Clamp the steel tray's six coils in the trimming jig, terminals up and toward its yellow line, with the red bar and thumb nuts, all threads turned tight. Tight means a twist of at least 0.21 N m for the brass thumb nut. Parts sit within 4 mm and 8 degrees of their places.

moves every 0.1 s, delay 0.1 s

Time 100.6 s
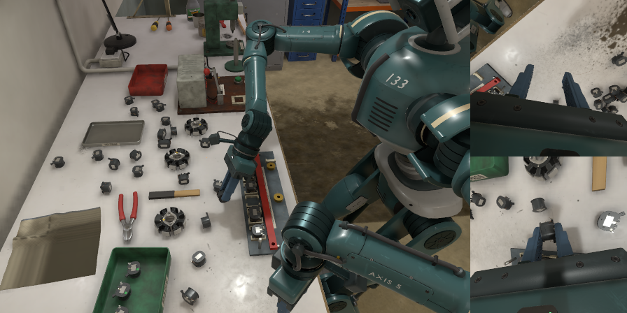C542 R493677402464585462480533592021e520605493 L527656321500600500436500423049e595604289

R501493500483518472500e504509516
R501496500485518471500
R501496500487518470500
R502500500489517469500
R501502500490516468500
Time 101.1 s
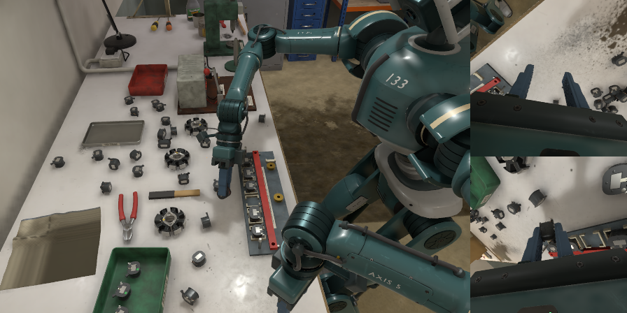C542 R494674402494583445533554578021e522611501 L527656321500600500436500423049e595604289

R501504501492516467500
R502506501495516466500
R502507501497515465500
R501507501499514465500
R501508501500512466500
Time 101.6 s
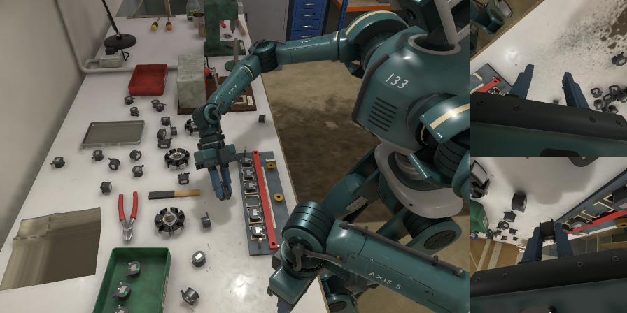C542 R494676402524571434579525556021e524622500 L527656321500600500436500423049e595604289

R501513501501509474500
R500519500501506483500
R500524500
R500525500500501498500
R500517500
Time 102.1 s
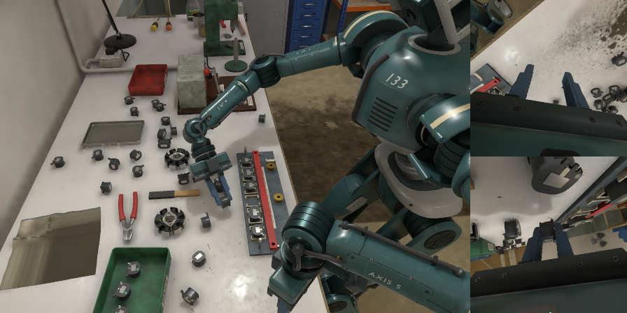C542 R494685402539561431588496547021e525630491 L527656321500600500436500423049e595604289

R500507500
hold
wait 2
R500502500
R500504500
R500506500
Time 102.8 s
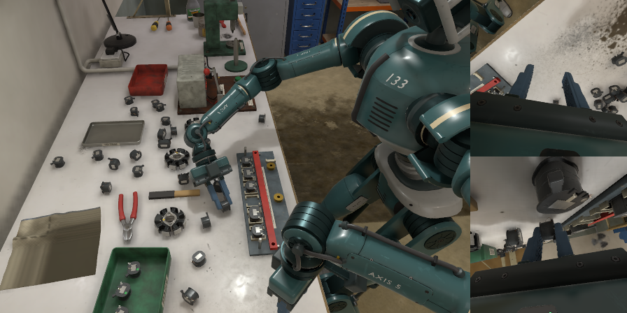C542 R494689402539561431589496546021e525632490 L527656321500600500436500423049e595604289

R500505500
R500504500
R500500500
hold
hold
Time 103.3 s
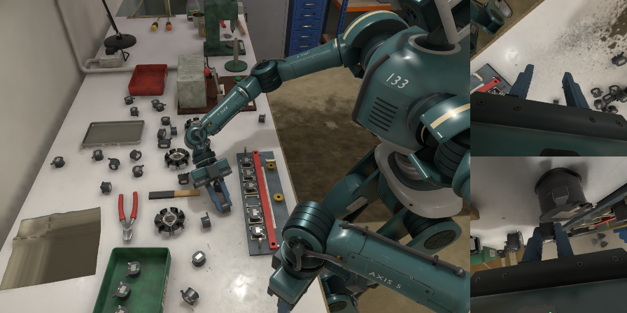C542 R494690402539561431589496546021e526633489 L527656321500600500436500423049e595604289

hold
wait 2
R500500500500500500510
R500500500500500500506
hold
hold
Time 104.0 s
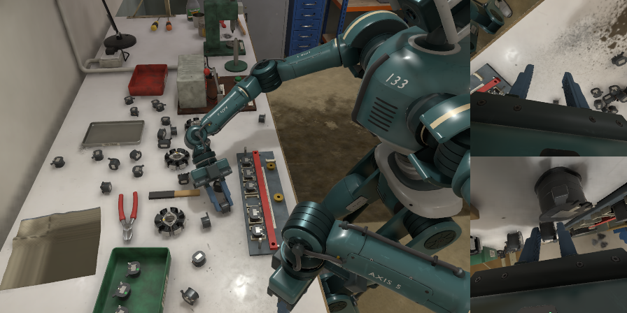C542 R494690402539561431589496546027e526633489 L527656321500600500436500423049e595604289

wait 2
R495490509
R492480515500499501512
R493470513499498506500
R500469504499496512500
R503476500498493522500
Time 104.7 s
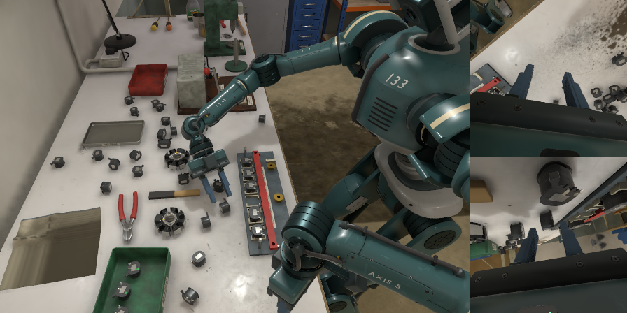C542 R492683407538562431588499547039e525629494 L527656321500600500436500423049e595604289

R505486498498490529500
R505491499499489532500
R504492498500488533500
R504493499502487533500
R505494499504487532500
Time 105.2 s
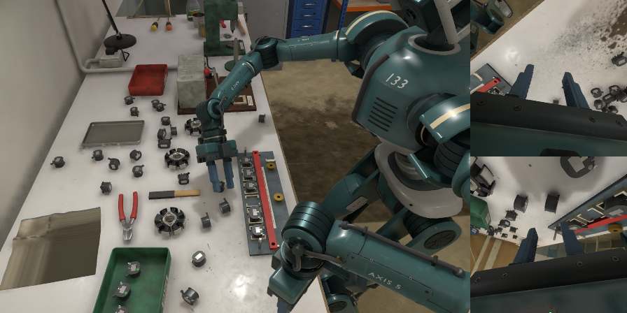C542 R494675406514574434569540561039e525621506 L527656321500600500436500423049e595604289

R504495499506486531500
R504498499507486531500
R504501499509486531500
R504503500511486530500
R504505500513485529500
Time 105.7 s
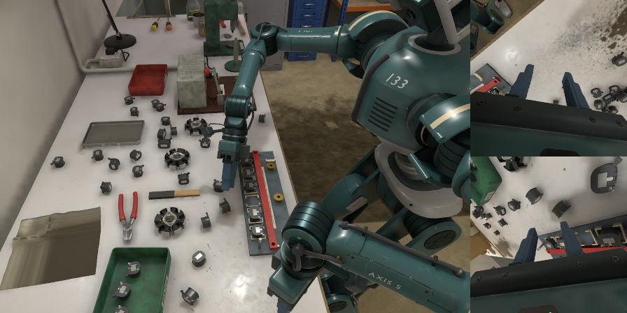C542 R496673406485581443521559578039e525611508 L527656321500600500436500423049e595604289

R504507500515485528500
R504508500517486527500e494497483
R504509500518486527500e493495477
R504510500519486526500
R504509500519488523500
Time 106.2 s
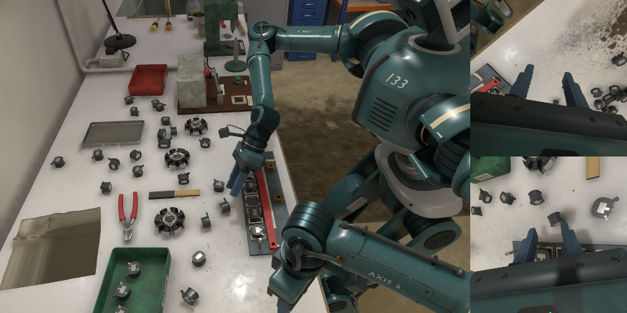C542 R499677406457580458473533590039e522608501 L527656321500600500436500423049e595604289

R503507500516490518500
R502505500512493513500
R501503500507496507500
R501501500502499503500
hold
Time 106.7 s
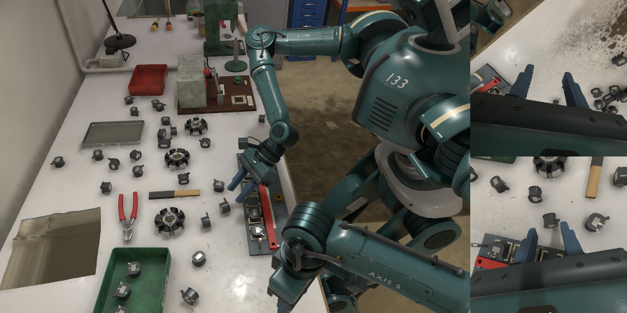C542 R501680406440574469453500588039e520608490 L527656321500600500436500423049e595604289

hold
R499512501e500505499
R497524501e501513495
R493526499
R491521496
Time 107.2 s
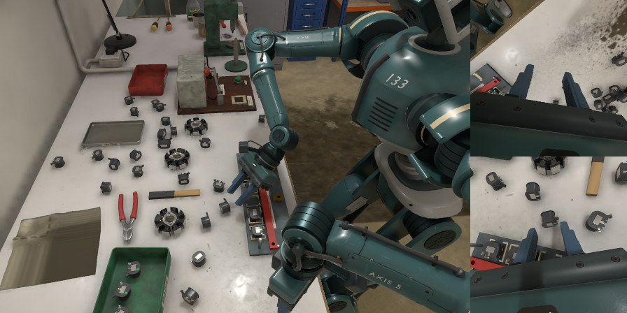C542 R500686406440573469454500589039e520612489 L527656321500600500436500423049e595604289

R491516495
R492511496
R496505498
hold
R499501500501500500461
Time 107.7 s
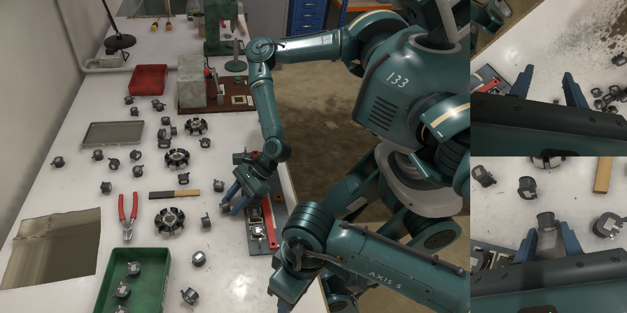C542 R496692404440573468453500589039e520616487 L527656321500600500436500423049e595604289

hold
R498501501500500500500
hold
hold
hold
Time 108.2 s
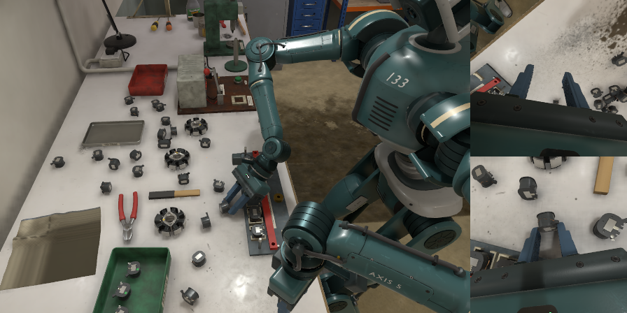C542 R496692404440573468453500588029e520615487 L527656321500600500436500423049e595604289

R500487500
R501473500499501499500e497479505
R502466500494505494500
R505471501488510489500
R507477501482515484500
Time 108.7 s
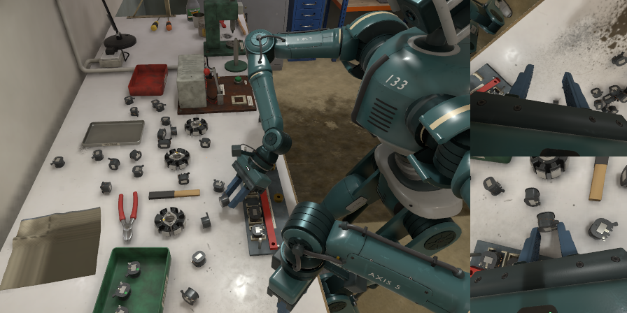C542 R496684404441574467456504590029e520610490 L527656321500600500436500423049e595605289

R509484501478518481500
R509487501478519479500e507508525
R510487502479519478500
R510488501481519478500
R510490501482519477500
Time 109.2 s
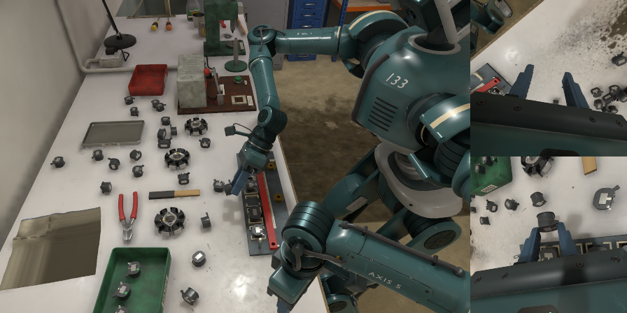C542 R501674405456578456493546589029e523612502 L527656321499600500436500423049e595604289

R509492501483519476500e508510518
R509495502484519475500e508510516
R509498502485519474500e508510514
R510501502487519473500e508511513
R509502502488519473500e508512511
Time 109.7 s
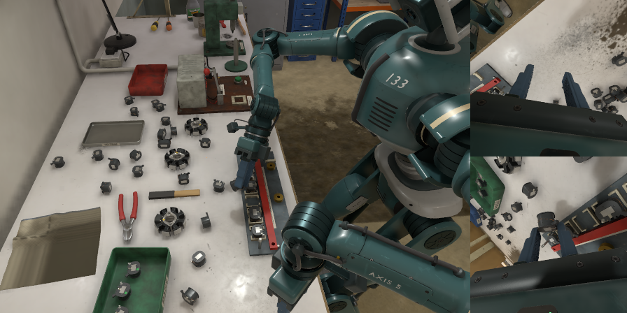C542 R506671406474579444546561565029e527618511 L527656321500600500436500423049e595604289

R510504502489519473500e508513510
R510505502491519472500e508513509
R510505502492519471500e507511507
R509506503493518471500
R509507503494517472500
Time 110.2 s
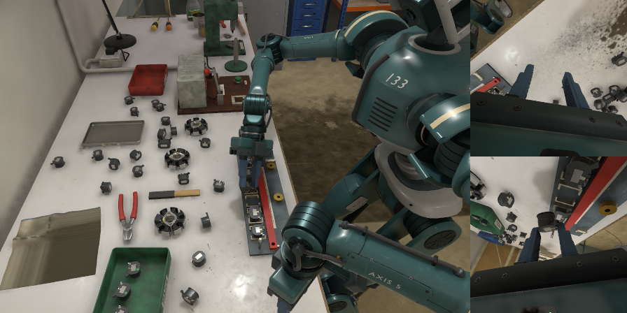C542 R511672407493576436589534531029e531624516 L527656321500600500436500423049e595604289

R508511502496514476500
R506515501497510483500
R503520500498505491500
R501522500
R501515500
